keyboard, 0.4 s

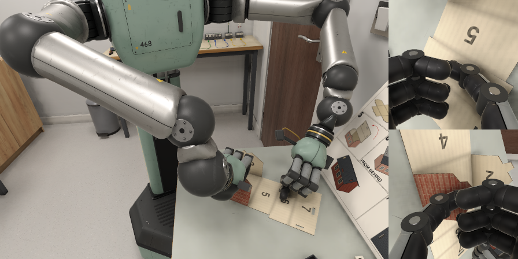R 66 412 411, 29 73 62, 42 -68 60, 0, tips 0 4 144, 23 11 108, 0 11 108, -23 11 108. L 189 453 399, -57 68 -47, 7 61 79, 0, tips 0 -1 145, 23 -11 108, 0 -11 108, -23 -11 108. Base. Camera 470, -4 54 84, 100 7 0

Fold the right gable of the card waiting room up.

R> d23 f31 w14 k4 q1 j7 thumb 0 -1 0 L> d2 w1 thumb 0 1 1
